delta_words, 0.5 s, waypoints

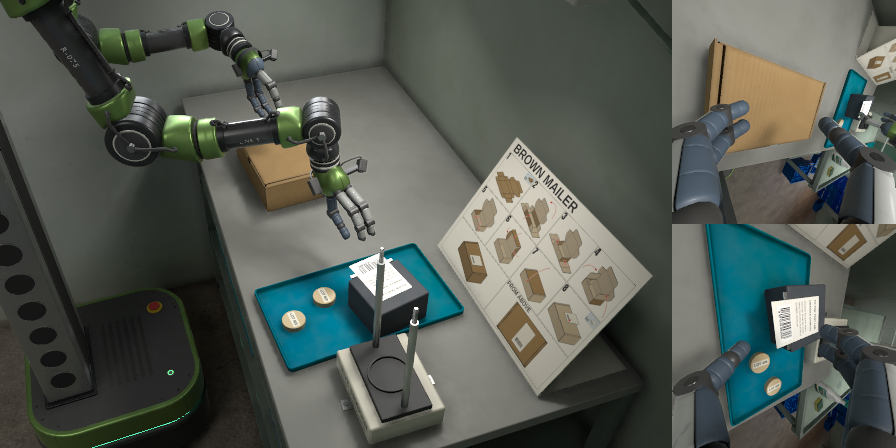R 39 877 983, 42 77 -49, 40 -64 -66, 76, tips 0 -47 146, 12 46 147, -12 46 147. L -160 851 1415, 44 80 -41, 44 -59 -68, 76, tips 0 48 145, 12 -46 147, -12 -46 147. Base. Camera 1814, 0 66 75, 100 0 0

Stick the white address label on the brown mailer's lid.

R right 24 down 26 near 24 tipnear 7 cw 4 tipleft 1 open 1t500500500i500500500m500499500 L right 12 up 16 away 8 tipnear 8 ccw 2 tipleft 2t500499500i500500500m500500500 B500500500
